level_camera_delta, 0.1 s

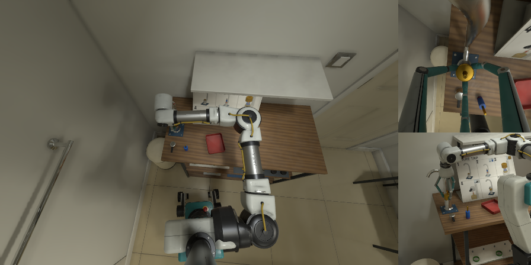R -157 852 445, 1 99 17, 89 7 -46, 37, tips 0 -24 198, 23 11 199, -20 13 196. Camera 946, 0 91 41, 100 0 0

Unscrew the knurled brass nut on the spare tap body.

R501501501501500499499t500538485i447477472m542469479
